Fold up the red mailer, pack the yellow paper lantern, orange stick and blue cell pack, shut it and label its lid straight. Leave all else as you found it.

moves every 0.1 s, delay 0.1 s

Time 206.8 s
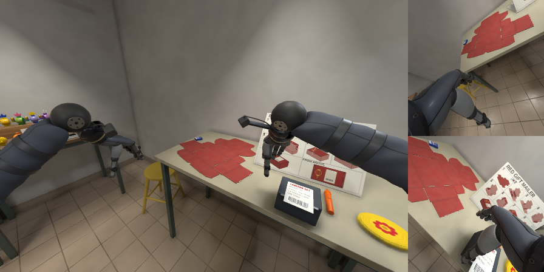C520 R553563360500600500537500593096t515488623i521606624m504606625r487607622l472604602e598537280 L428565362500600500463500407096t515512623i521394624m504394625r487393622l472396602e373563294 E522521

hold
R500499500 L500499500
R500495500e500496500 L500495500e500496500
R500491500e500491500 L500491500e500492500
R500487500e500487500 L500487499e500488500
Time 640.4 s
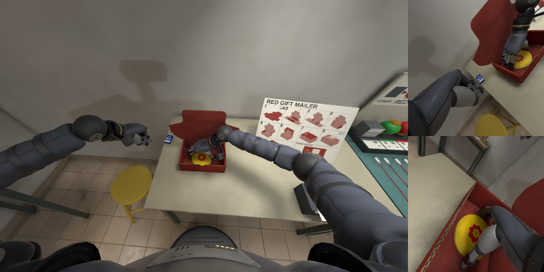C550 R494661352500600500400500510096t515479619i521613620m504614621r488614618l471610598e580597305 L434616342500600500459500409000t534435602i521458564m505460564r490463559l478463555e364570266 E500550

hold
Rl500503498
hold
Rl500503498
Rl500501499
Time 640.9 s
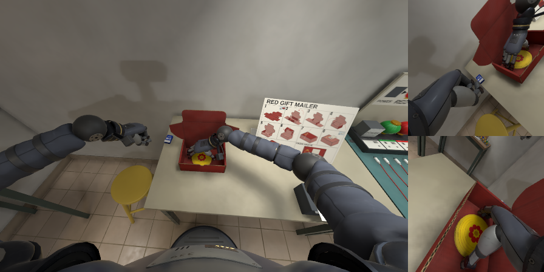C550 R494660352500600500400500510096t515480619i521613620m504614621r488614618l472610598e580597305 L434616342500600500459500409000t534435602i521458564m505460564r490463559l478463555e364570266 E500550

R500497500
R500481499e505490505
R500465499e510483508
R500459498
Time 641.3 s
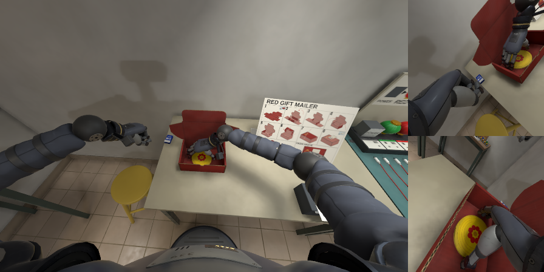C550 R494657351500600500400500510096t515480619i521613620m504614621r488614618l472611597e581595306 L434616342500600500459500409000t534435602i521458564m505460564r490463559l478463555e364570266 E500550

R500458498
R500457499
R500461499
R500476499
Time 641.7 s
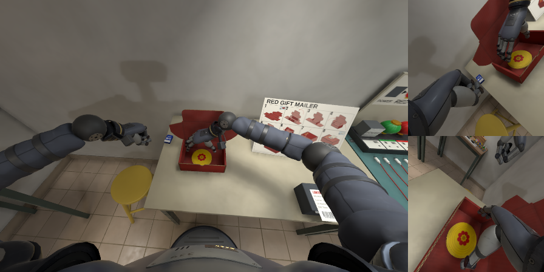C550 R494638351500600500400500510096t515480619i521613620m504614621r488614618l472611597e585587309 L434616342500600500459500409000t534435602i521458564m505460564r490463559l478463555e364570266 E500550

hold
hold
hold
hold
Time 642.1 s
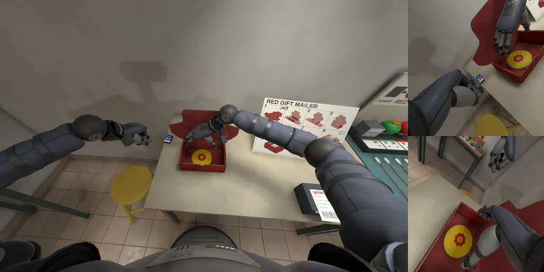C550 R494632351500600500400500510096t515480619i521613620m504614621r488614618l472611597e586585310 L434616342500600500459500409000t534435602i521458564m505460564r490463559l478463555e364570266 E500550

hold
Ri500499500m500499500r500498500
Rt500503501i501497502m501497501r500477503l500492505
Rt500505503i502494503m502495503r500444491l503461509
Rt500507504i502493504m502494504r502431461l506434490
Rt500506503m502495503r502453450l506439462
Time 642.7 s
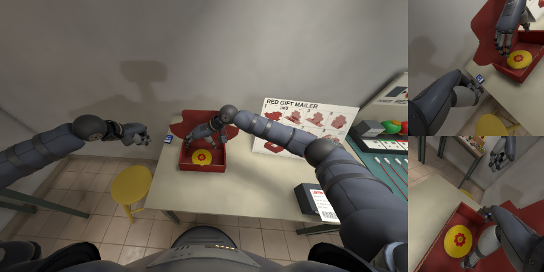C550 R494632351500600500400500510096t515482620i522611622m505612622r487588620l473599604e585585310 L434616342500600500459500409000t534435602i521458564m505460564r490463559l478463555e364570266 E500550

Rt500503501i501498501r502481462l505467458
Rl501494472
Rr501500497l500500489
Rr500500498
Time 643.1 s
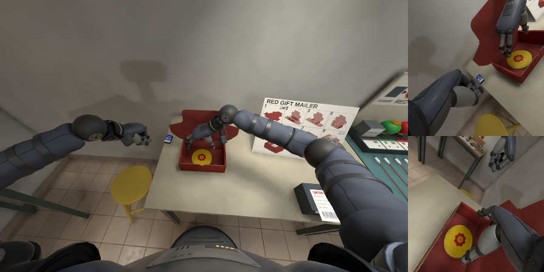C550 R494632351500600500400500510096t515488623i524606624m507607625r490540571l479538565e585585310 L434616342500600500459500409000t534435602i521458564m505460564r490463559l478463555e364570266 E500550

R505500499t500511501i500491501m500494500r500501496l501500498
R524500495t500518501i500484501m500488500
R542500491t500517501i500485501m500488500
R550499489t500514500i500487500m500488500r500500499e540493478
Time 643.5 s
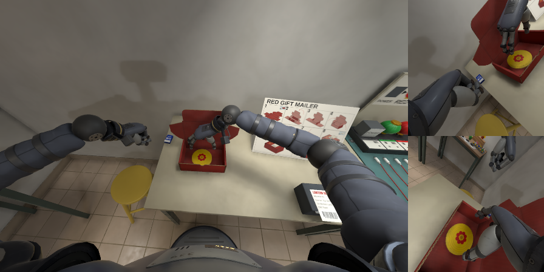C550 R498632350500600500400500510087t515497624i524597625m507601625r490540567l479539560e590585308 L434616342500600500459500409000t534435602i521458564m505460564r490463559l478463555e364570266 E500550

R551500489500499500500t500513500i500487500m500488500e538491476
R549500490t500511500i500488500m500488500e535492474
R548500490t500505500i500495500m500488500e533491473
R549500489t500503500i500496500m500495500
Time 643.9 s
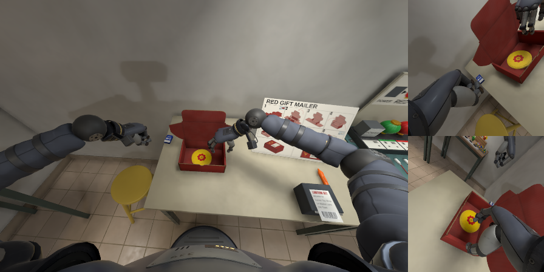C550 R520632345500600501400500509054t515514624i524580625m507585625r490540566l479539560e606582297 L434616342500600500459500409000t534435602i521458564m505460564r490463559l478463555e364570266 E500550

R550500490i500498500m500495500
R550500490m500499500l500500499
R550501490499499500500t501506500i500496500m500497500r500500497l500500498
R549500490t500501500i500499500m500499500r500500499l500500499
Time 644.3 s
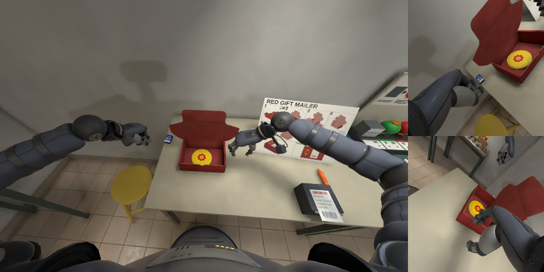C550 R542632340500600501400500509046t515517624i524576625m507578625r490540566l479539560e620577283 L434616342500600500459500409000t534435602i521458564m505460564r490463559l478463555e364570266 E500550

R549500490t500505500i500497500m500497500r500500499l500500499
R549501490t500498500i500502500m500499500r500500501l500500501
R550500490r500500501
R550500490
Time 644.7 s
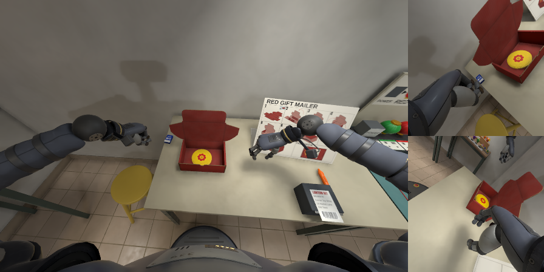C550 R564632336499600500400499508040t515520624i524574625m507576625r490540565l479539559e628572270 L434616342500600500459500409000t534435602i521458564m505460564r490463559l478463555e364570266 E500550

R549500490
R548500490500499499500
R549500490
R550501490
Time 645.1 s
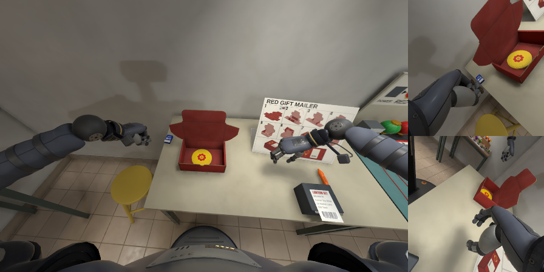C550 R586632331500600500400500508043t515518624i524576625m507576625r490540566l479539559e633566260 L434616342500600500459500409000t534435602i521458564m505460564r490463559l478463555e364570266 E500550

R550500490
R549500490
R549500490
R549501489499499500500
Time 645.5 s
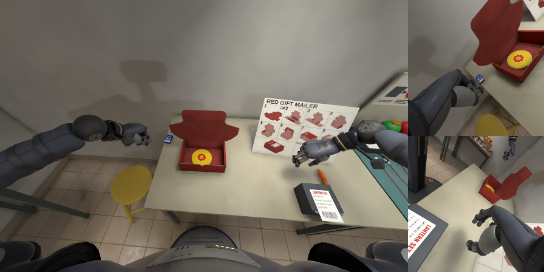C550 R608632327500600501400500507044t515518624i524576625m507576625r490540566l479539559e634561254 L434616342500600500459500409000t534435602i521458564m505460564r490463559l478463555e364570266 E500550

R549501490
R550501490e500499505
R549504490
R541510492
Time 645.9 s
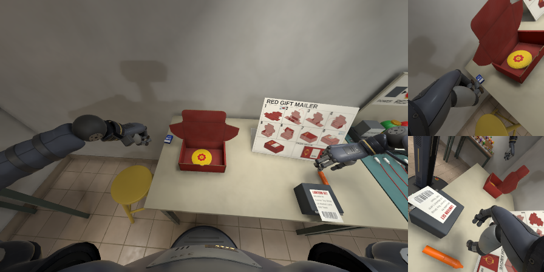C550 R631633322499600500400499507044t515518624i524576625m507576625r490540566l479539559e634560254 L434616342500600500459500409000t534435602i521458564m505460564r490463559l478463555e364570266 E500550

R529520493
R515532497
R505537499
R501524500
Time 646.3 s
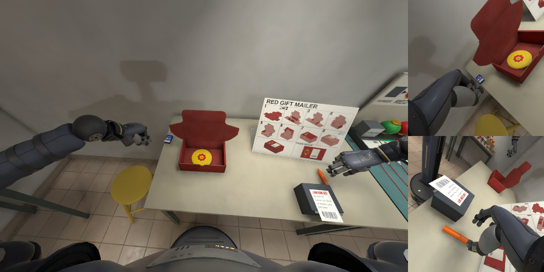C550 R644641319499600500400499507044t515518624i524576625m507576625r490540566l479539559e633566259 L434616342500600500459500409000t534435602i521458564m505460564r490463559l478463555e364570266 E500550

hold
R500500500
hold
R500504500
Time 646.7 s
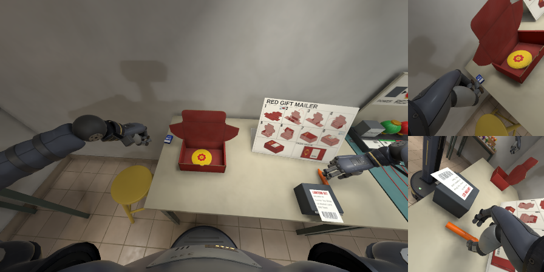C550 R645647319500600500400500507044t515518624i524576625m507576625r490540566l479539559e631569261 L434616342500600500459500409000t534435602i521458564m505460564r490463559l478463555e364570266 E500550

R500518498
R500531497
R500531498
R500523499
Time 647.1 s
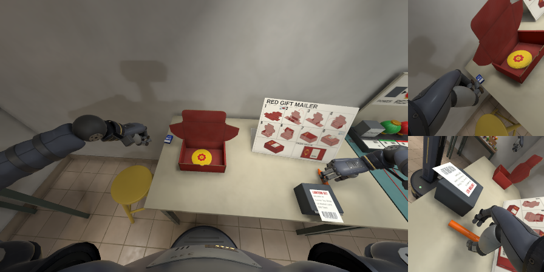C550 R645655318500600500400500507044t515518624i524576625m507576625r490540566l479539559e630573263 L434616342500600500459500409000t534435602i521458564m505460564r490463559l478463555e364570266 E500550

R500512500
hold
hold
Rt500505500i500495500m500495500
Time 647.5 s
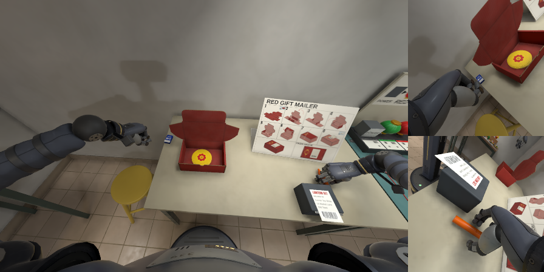C550 R644661318500600500400500507044t515518624i524576625m507576625r490540566l479539559e627578266 L434616342500600500459500409000t534435602i521458564m505460564r490463559l478463555e364570266 E500550

Rt500512500i500488500m500488500
Ri500488500m500488500
Rt500510500i500488500m500488500
Rt500508500i500494500m500495500
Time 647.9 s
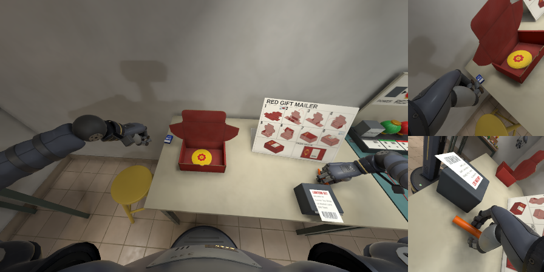C550 R645661318500600500400500507025t515527624i524566626m507566625r490540566l479539559e628578266 L434616342500600500459500409000t534435602i521458564m505460564r490463559l478463555e364570266 E500550

Rt500499500i500495500m500495500
Rt500503499i499498499m500498499
Rt501509497i499496498m499496498r500500497l500500498
Rt501515495i499496498m499496497l501500497
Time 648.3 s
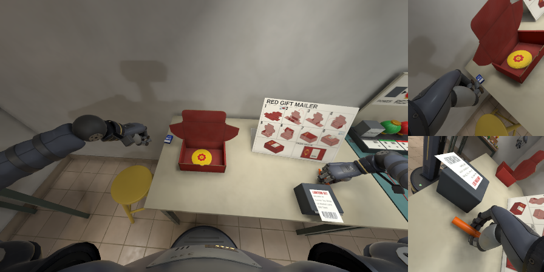C550 R645661318500600500400500507018t515528625i524561626m507561626r490540566l479539559e628578266 L434616342500600500459500409000t534435602i521458564m505460564r490463559l478463555e364570266 E500550

Rt501514496i499495498r500500497
Rt501514496i499493498m500493497r500500497l501501497
Rt501512497i499492498r500500497
Rl500500498
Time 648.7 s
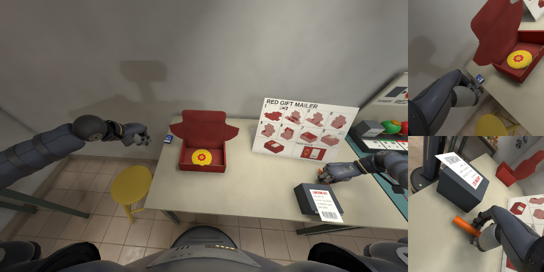C550 R645661318500600500400500507016t515531624i523562625m506562625r490540562l479539556e628578266 L434616342500600500459500409000t534435602i521458564m505460564r490463559l478463555e364570266 E500550

R500495500r500500497l500500498
R500478500
R500462500t501514496r500501497l500501498
R499455499
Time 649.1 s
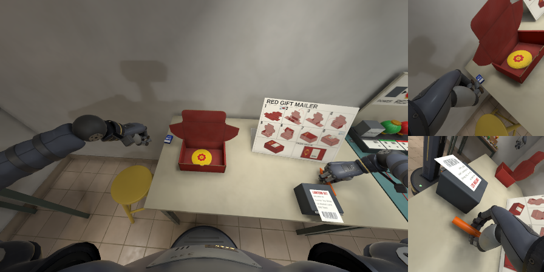C550 R645657318500600500400500507016t515530624i524561625m506561625r490540559l479540553e629575264 L434616342500600500459500409000t534435602i521458564m505460564r490463559l478463555e364570266 E500550

R496456500500501500500
R489462503500503501500r500501499l500501499
R482470505501505501500
R472480507501507501500
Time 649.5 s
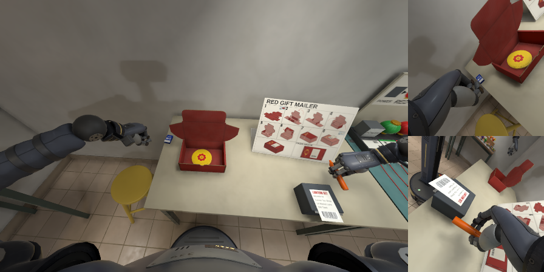C550 R642638319500600500400500509016t515530624i524561625m506561625r490541557l478541552e634564256 L434616342500600500459500409000t534435602i521458564m505460564r490463559l478463555e364570266 E500550

R463489508501509502500r499501499
R455495511502511502500
R450499513502513502500
R448500513502514503500
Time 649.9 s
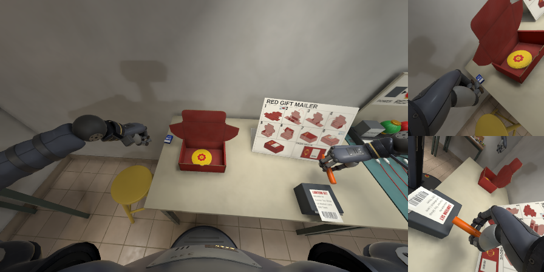C550 R627632323499600502402498522016t515530624i524561625m506561625r490542556l478542551e635557249 L434616342500600500459500409000t534435602i521458564m505460564r490463559l478463555e364570266 E500550

R448500513502514503500
R448501513502514502500
R447501513502514502500
R447501513502514502500
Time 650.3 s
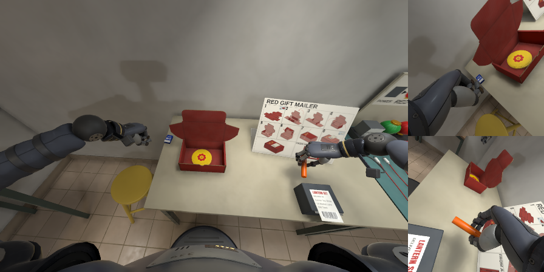C550 R604633329496600505409495542016t515530624i524561625m506561625r490542556l478542551e635555247 L434616342500600500459500409000t534435602i521458564m505460564r490463559l478463555e364570266 E500550

R448500514502513502500
R448500514502513502500e498511514
R448500513502514502500
R449499513502514502500
